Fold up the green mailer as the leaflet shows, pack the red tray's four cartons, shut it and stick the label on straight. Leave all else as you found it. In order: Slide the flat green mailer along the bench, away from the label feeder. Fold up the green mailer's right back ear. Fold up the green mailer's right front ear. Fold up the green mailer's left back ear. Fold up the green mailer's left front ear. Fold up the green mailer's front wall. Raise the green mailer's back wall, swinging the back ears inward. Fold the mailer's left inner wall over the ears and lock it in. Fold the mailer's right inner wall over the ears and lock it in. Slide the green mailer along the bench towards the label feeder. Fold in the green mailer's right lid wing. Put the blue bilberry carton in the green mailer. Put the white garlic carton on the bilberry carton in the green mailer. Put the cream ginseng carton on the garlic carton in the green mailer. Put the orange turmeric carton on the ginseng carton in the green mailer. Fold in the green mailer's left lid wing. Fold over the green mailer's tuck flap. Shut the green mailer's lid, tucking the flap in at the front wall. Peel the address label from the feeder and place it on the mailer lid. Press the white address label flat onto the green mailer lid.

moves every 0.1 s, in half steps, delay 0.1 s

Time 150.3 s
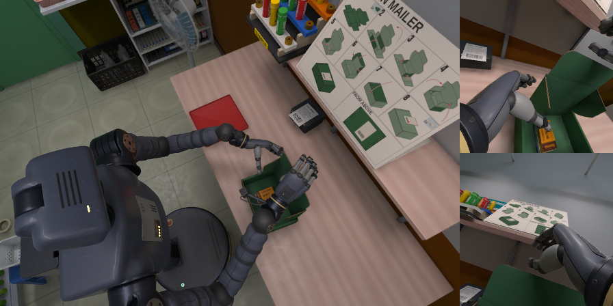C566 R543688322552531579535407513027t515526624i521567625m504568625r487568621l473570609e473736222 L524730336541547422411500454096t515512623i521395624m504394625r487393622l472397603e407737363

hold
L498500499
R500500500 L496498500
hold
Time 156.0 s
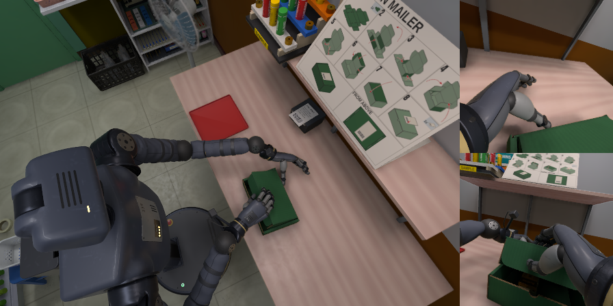C566 R509735307532561573571434524034t516521624i521569625m504571625r487577621l473574609e436744200 L549756331533558425408500460096t515509624i521395624m504394625r487393622l472397603e431734356

R489536499503500488500t499500500m500500501
R490534498498500499500t499499500m500501501 Lt500506498
R490522493491500524500 Lt500506498
R489514490482500549500i500501500 Lt500507498
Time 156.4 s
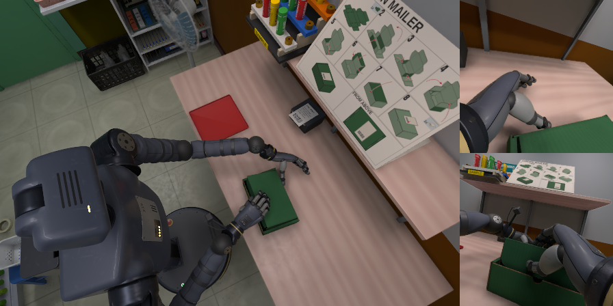C566 R507742307534559573569431523039t516517624i521571625m504572625r487577621l473574609e432744199 L550756331533558425408500460096t515509624i521395624m504394625r487393622l472397603e431734356

R486516491478498556500t499501500e584490475 Lt500507498
R485522493480498553500t500498500i500506501m499505500r500501500l499504500e570490491
R488524497485500542500l499505500e549494503
R494518499488500530500m500504500r500499500e533498509
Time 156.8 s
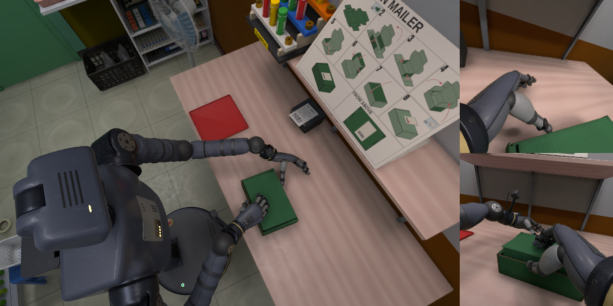C566 R503746305508576564589465531042t515518624i521574625m504575625r488579621l473577609e447742196 L550756330533558425408500460096t515515622i521395624m504394625r487393622l472397603e431734356

R498512499r500498500 Lt501500500
R500504500497500505500
Rr500497500 Lt500499500
Lt500497501
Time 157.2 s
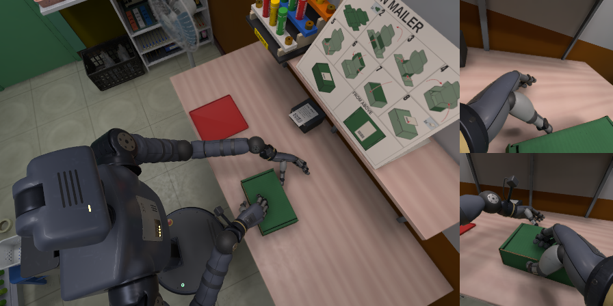C566 R503748305500579561592476532045t515517624i521577626m504577625r488579621l472579609e449742197 L549756330533558425408500460096t516515622i521395624m504394625r487393622l472397603e431734356

hold
Rr499496500 Lt500498501e501488527
Le501476551
Le504468559
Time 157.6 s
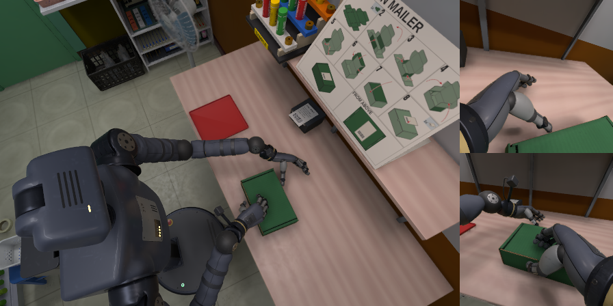C566 R503748305500579561592476532045t515517624i521577626m504577625r488579622l472579609e449742197 L549756330533558425408500460096t516512623i521395624m504394625r487393622l472397603e431733358

Rr499496500 Le506466554
L502498501e510464551
Le511462547
Le512460545
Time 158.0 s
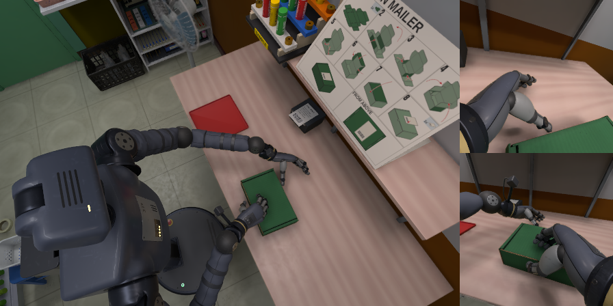C566 R503748305500579561592476532045t515517624i521577626m504577625r487578622l472579609e449742197 L550756330533558425408500460096t515512623i521395624m504394625r487393622l472397603e433724372

Rr500496500 Le514458542
Le514458535
Le516458532
Rr500496500 Le518458528
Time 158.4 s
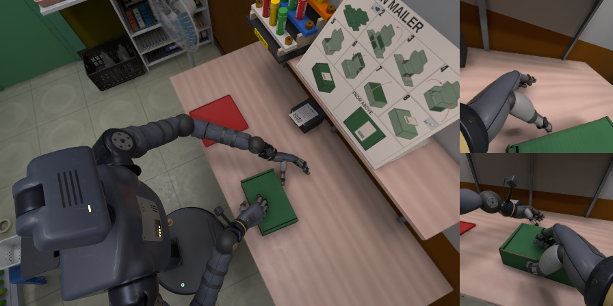C566 R503748305500579561592476532045t515517624i521577626m504577625r487578622l472579609e449742197 L550756330533558425408500460096t515512623i521395624m504394625r487393622l472397603e436715380

R503490497498496499500t500505500i500496500m500495500r500494500l500495500 L497488512502500501500t500494501i500506501m500506500r500506500l500505503e509462528
R518452491493482492500t500506499i500496499m500498499r500495500 L490450546510494502500t500488501i500512501m500512500r500512500l500510505e482466538
R539426483484466482500t501515498i499491499m500496499 L476420577521492503500t500488501i500511500m500512500r500512500l500510505e459464551
R559450472472444470500t501522495i499488497m500494498l500499500 L443420586531500499500t499487500i500508499m500512500r500512500l500511504e435452565
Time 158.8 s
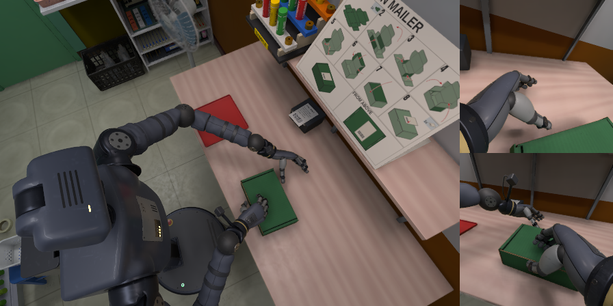C566 R505741303498582558587473541037t515521624i521573625m504574625r488573622l472575609e462737193 L548750337534561429410501457084t516504624i521405627m504403625r488402622l472404607e433707388

R577484463463428461500t500497500i500501500m500500501 L420440582542506495500t499488500i500508499m500512500r500512500l500510502e420450564
R586500456462424458500t499490502m500501501e629376445 L433460588554496488500t500497500i500501500m500501500r500507500l500503501e420472544
R585502455464426459500e598390470 L464474591561484478500t501488500i500507500m500503500r500506500l500502500e436498519
R576502460467432463500e572414492 L498494585560476470500t500496500m500504500e463534489
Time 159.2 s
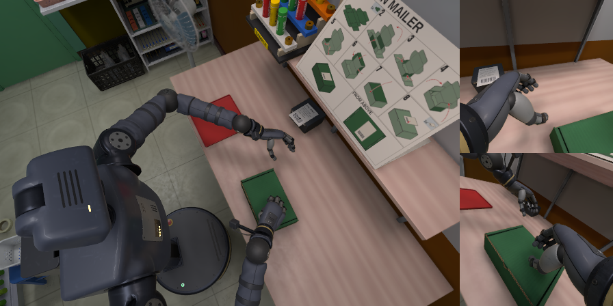C566 R521739294500595533546471584033t515524624i521571625m504572625r488573622l472575609e490713183 L535738357541579455412522459066t515493624i521411625m504412625r488414622l472413610e417701398

R569500466469438466500 L525508575556470469500i500505500m500505500
R563504469470440469500 L535518567552468469500t500496500i500503500m500502500
R560504470472442470500 L535518567549468470500t500501500i500501500m500501500
R555504471474444470500 L533520566549468470500m500501500
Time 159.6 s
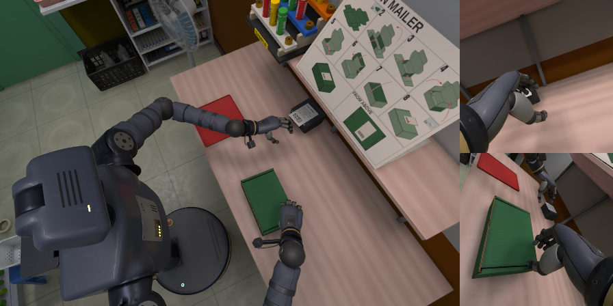C566 R535739287512598515503485599036t515522624i521572625m504573625r488573622l472575609e498703184 L540739373562579493427553457055t515487624i521417625m504417625r488417622l472415610e415712391

R536502479481462478500 L532522563549468470500e523570422
L531526561546470473500e540540441
R501502498 L533524557545472474500e557512462
R500500500500500500500 L523514535533482482500e547500480
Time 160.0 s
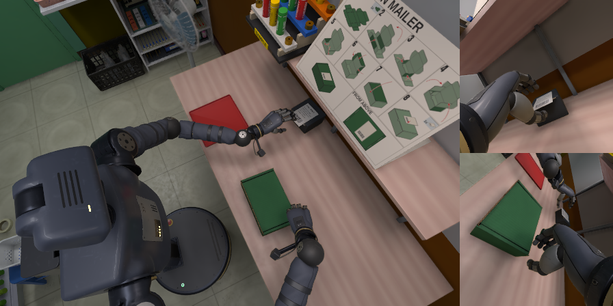C566 R543739283523597507475500597036t515522624i521572625m504573625r488573622l472575609e503699188 L548742391574556538453583469055t515488624i521418625m504417625r488417622l472415610e423725376

L510504511
hold
hold
hold
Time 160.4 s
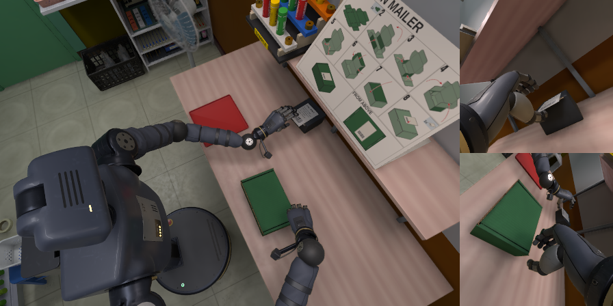C566 R543740283523597507475500597036t515522624i521572625m504573625r488573622l472575609e503699188 L550743394575547547460588475055t515488624i521418625m504417625r488417622l472415610e426725375

L500500500
L500500500
R498500499 L498498499501500498500
hold
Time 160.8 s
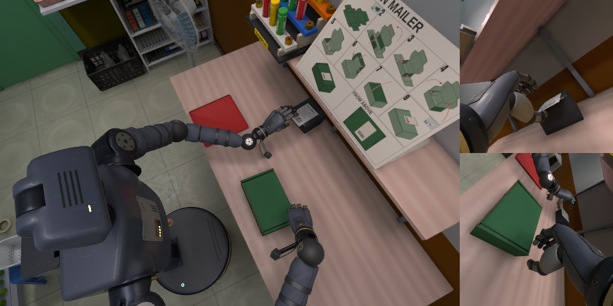C566 R543740283523597507475500597036t515522624i521572625m504573625r488573622l472575609e503699188 L550743394575547547460588475055t515488624i521418625m504417625r488417622l472415610e426725375

hold
hold
L502528501499498502500t500498500i500503500m500503500r500502500l500501500
L506552505t500495500i500505500m500505500r500505500l500504500
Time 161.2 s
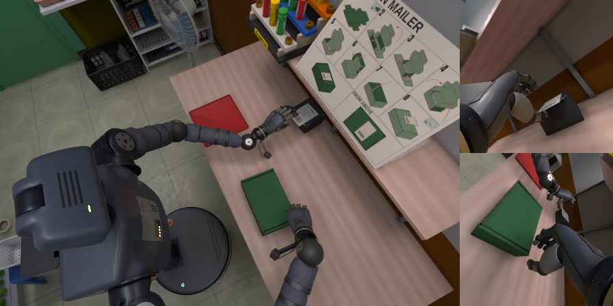C566 R543739283523597507475500597036t515522624i521572625m504573625r488573622l472575609e503699188 L550743394575547547460589475055t515488624i521418625m504417625r488417622l472415610e426725375

L519542511i500505500m500505500r500505500
L529514518t500496500i500505500m500505500r500505500l500503500
L522502515t500496500i500505500m500505500r500505500l500503500
Lt500496500i500505500m500505500r500505500l500503500
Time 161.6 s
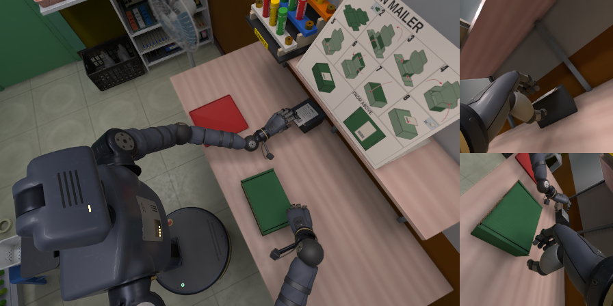C566 R543740283523597507475500597036t515522624i521572625m504573625r488573622l472575609e503699188 L554750397574547548460588475044t515483624i521424625m504424625r488423622l473419610e433725371

Lt500496500i500505500m500505500r500505500l500503500
Lt500496500i500505500m500505500r500505500l500503500
Lt500496500i500505500m500505500r500505500l500503500
Lt500496500i500505500m500505500r500505500l500504500
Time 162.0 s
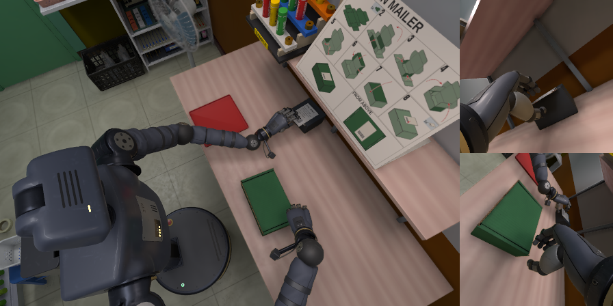C566 R543739282523597507475500597036t515522624i521572625m504573625r488573622l472575609e503699188 L554750397574547548460588475033t515479624i521431625m504430625r488429622l473423610e433725371

Lt500495500i500505500m500505500r500505500l500504500
Lt500495500i500505500m500505500r500505500l500504500
Lt500495500i500505500m500505500r500505500l500504500
Lt500495500i500506500m500505500r500505500l500504500
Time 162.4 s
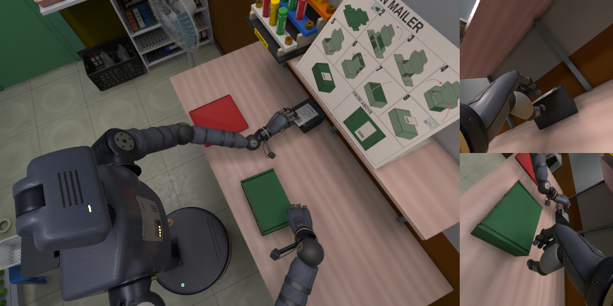C566 R543740282523597507475500597036t515522624i521572625m504573625r488573622l472575609e503699188 L554750397574547548460588475021t515473625i521437626m504436625r488436622l473428610e433725371

Lt500495500i500506500m500505500r500505500l500505500
Lt500495500i500506500m500505500r500506500l500505500
Lt500495500i500506500m500505500r500506500l500505500
Lt500495500i500506500m500506500r500506500l500506500
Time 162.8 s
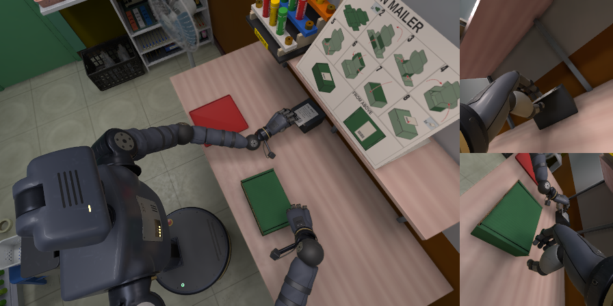C566 R543740283523597507475500597036t515522624i521572625m504573625r488573622l472575609e503699188 L554750397574547548460588475009t516467625i521444626m504443626r488443622l473434610e433725371

Lt499495500m500506500r500506500l500506500
Lt499495500i500502499l500506500
Lt500495500m500501499l500506500
Lt500494499i500502499m500502499l500507500
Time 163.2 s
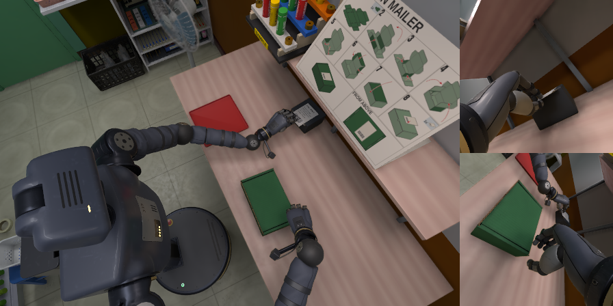C566 R543739282523597507475500597036t515522624i521572625m504573625r488573622l472575609e503699188 L554750397574547548460588475001t515463625i521447626m504447627r488449622l473441610e432725371

Lt501492497i499507498m500504498r500504499l500509500
L502500501t501486495i499511497m500507497r500503499
Lt502482492i499512495m500508496r501503498
Lt502481493i499510496r501503499
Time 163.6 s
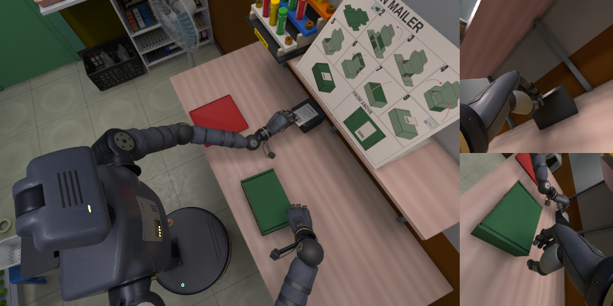C566 R543739282523597507475500597036t515522624i521572625m504573625r488573622l472575609e503699188 L554750397574547548460588475000t515462625i521449626m504448626r487450622l472450610e433725371

L498496499
L496484498r500502499
L498452499i499510496m501506497r500503498
L505406503t502484494
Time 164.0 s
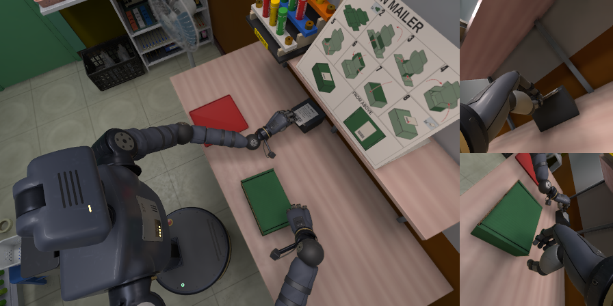C566 R543740283523597506475500597036t515522624i521572625m504573625r488573622l472575609e503699188 L555747397574547548460588475000t515460624i521449626m503448626r488450622l473451610e431725373

L499386482498502499500e485484528
L483400446499504497500e477492522
L465436413499506497500e468508507
L452468394499506497500t501486494i500512495e465522490
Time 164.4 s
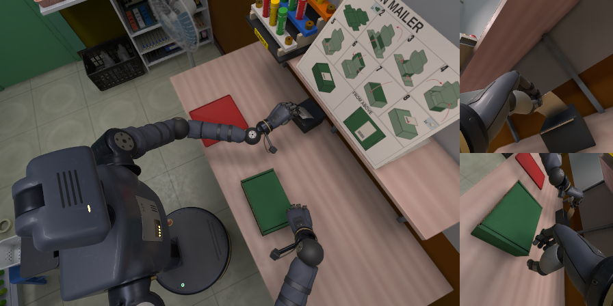C566 R543739283523597507475500597036t515522624i521572625m504573625r488573622l472575609e503699188 L552727390575547546460588475000t515459624i520449626m504449625r488453620l473451610e426723377

L445486384500506496500e467528480
L445492380502506496500e470530475
L445494380502506496500e475530469
L445494380499508497500e477532463
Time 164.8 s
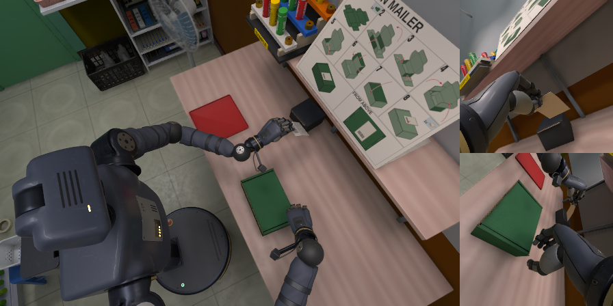C566 R543740283523597507475500597036t515522624i521572625m504573625r488573622l472575609e503699188 L541723365578546542461589477000t515459624i522449625m504448626r488453620l473451610e419730372

L445494380499508497500e481532460
L445494380500506496500e483530455
L444492382500506496500e486530449
L444492382499508497500e486530445
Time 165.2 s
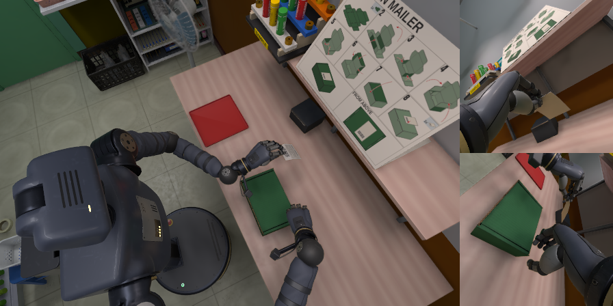C566 R543739283523597507475500597036t515522624i521572625m504573625r488573622l472575609e503699188 L529722339581544538462590478000t515459624i522450625m504448626r488453620l473451610e415736362

L444494382499508497500e488528440
L446494383500506496500e490526436
L446496383500506496500e491524434
L446500383499508497500e489520433
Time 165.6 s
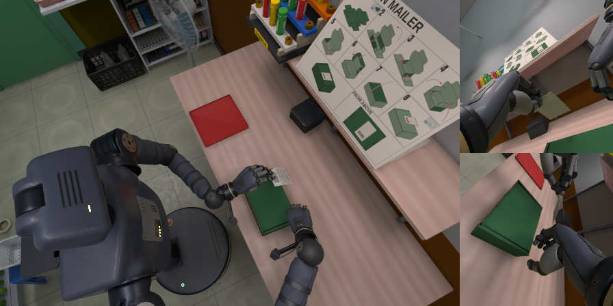C566 R543740283523597507475500597036t515522624i521572625m504573625r488573622l472575609e503699188 L517720314584542534463591480000t515459624i522450625m504448626r488453620l473451610e413742348

L457526407
L476568452
R498500504 L493584486501502498500
R496500509 L500570500
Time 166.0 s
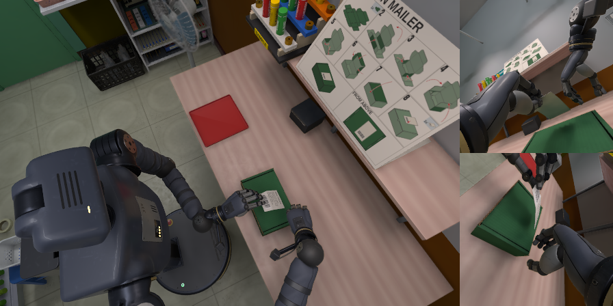C566 R543739282523597507475499597036t515522624i521572625m504573625r488573622l472575609e503699188 L510729297586541531463591481000t515459624i522450625m504448626r488453620l473451610e409744341

R487502534 L501552503
R470504570 L500546500
R460506596 L498534499
R458508604 L499516502
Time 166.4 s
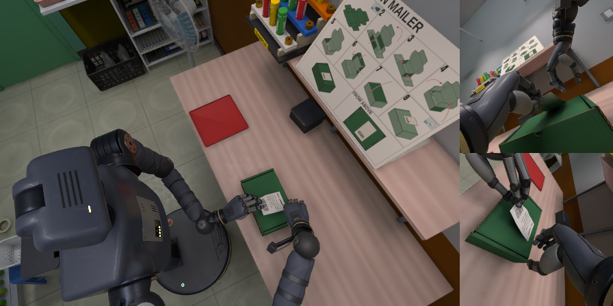C566 R539740290523597507475499597036t515522624i521572625m504573625r488573622l472575609e504700193 L510739297586540531464591481000t515459624i522450625m504448626r488453620l473451610e409744342

R468508580
R483502536
R496500505500500500500
hold
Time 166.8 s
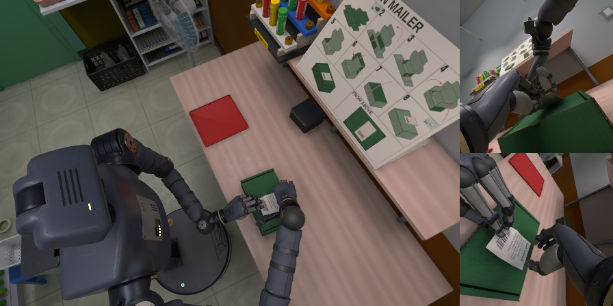C566 R533741306523597506475500597036t515522624i521572625m504573625r488573622l472575609e506703206 L510741298586541531464591481000t515459624i522450625m504448626r488453620l473451610e408744341

R501500498
L497500501500498500500
L494500499500496500500
R499504497 L494504495500496500500
